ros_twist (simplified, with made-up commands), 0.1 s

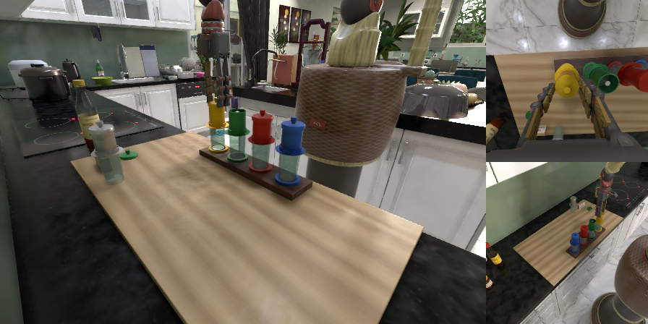R 513 -181 205, 0 1 -100, -3 100 1, 54. Camera 952 423 341, -61 -66 -43, -74 67 1

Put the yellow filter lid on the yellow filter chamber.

twist: {linear: {x: 0.000, y: -0.005, z: -0.011}, angular: {x: 0.00, y: 0.00, z: 0.00}}
gripper: {position: 0.045}
